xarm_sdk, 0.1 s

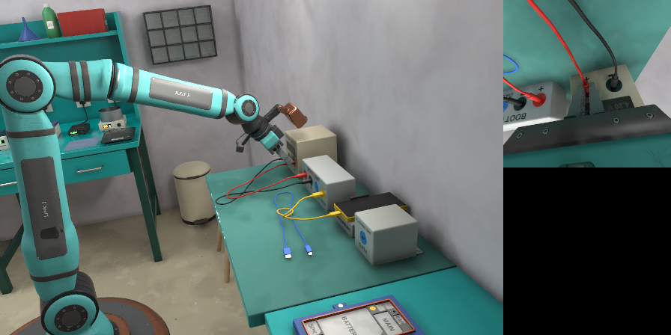R 753 149 57, 57 -1 -82, 1 100 0, 9. Camera 430 -987 529, 16 91 -38, 97 -22 -10
arm.set_servo_cartesian([752.7, 149.0, 56.8, -179.8, 35.0, 179.8])
arm.set_gripper_position(72)

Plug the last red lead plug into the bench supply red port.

arm.set_servo_cartesian([751.9, 148.2, 56.2, -179.9, 35.4, 179.7])
arm.set_gripper_position(188)
